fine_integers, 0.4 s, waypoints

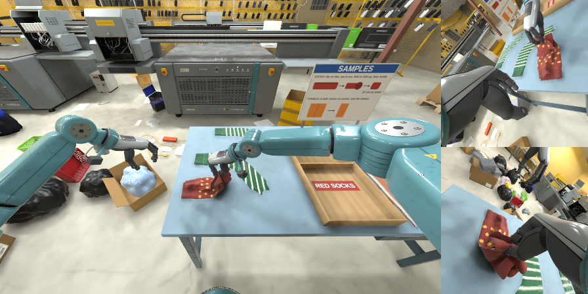R 511 11 906, 1 3 -100, 40 92 3, 2, tips 13 33 125, 22 49 125, 4 52 127. L 516 280 972, 0 0 -100, -68 73 0, 46, tips 15 -16 125, 21 -77 125, 5 -77 125. Base. Head 0 42. Camera 147 0 1384, 74 0 -67, 0 -100 0
51123,1133,90583,6345,30710,505,216,1316,3348,12468,2161,4928,12535,391,5201,12675,51585,27962,97208,-11476,29235,33,4590,1519,-1638,12481,2142,-7709,12546,453,-7746,12520,0,0,0,-11,7346

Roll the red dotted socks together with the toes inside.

50972,3687,89537,5075,31030,-395,0,2003,7249,10577,1752,2397,11187,510,3632,11815,51584,27958,97191,-11475,29236,25,4628,1521,-1635,12484,2146,-7715,12544,456,-7742,12524,-5,-14,0,7,7328
